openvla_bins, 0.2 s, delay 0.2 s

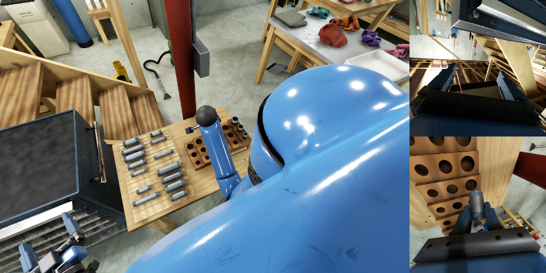R 35 -40 807, 13 13 98, -53 -83 18, 32. L -427 260 466, -73 -54 42, -68 61 -40, 94. Base. Head -42 56. Camera 1611, 0 -55 -83

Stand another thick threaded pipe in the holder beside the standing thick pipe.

145 121 134 139 151 114 60 128 128 128 128 128 128 255 128 128 128 128 128
